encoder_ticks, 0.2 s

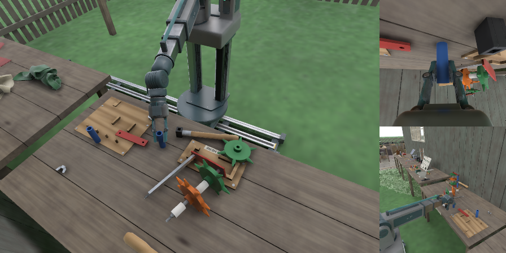R joints -16 81 79 85 16 -38 -23, 781 252 816, 61 36 -70, -50 86 0, 24. Torso joints 583. Base. Camera 1124 645 1465, -53 -38 -76, -51 86 -7
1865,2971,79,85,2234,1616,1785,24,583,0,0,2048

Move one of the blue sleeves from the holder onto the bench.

1865,2969,79,85,2235,1618,1784,46,583,0,0,2048
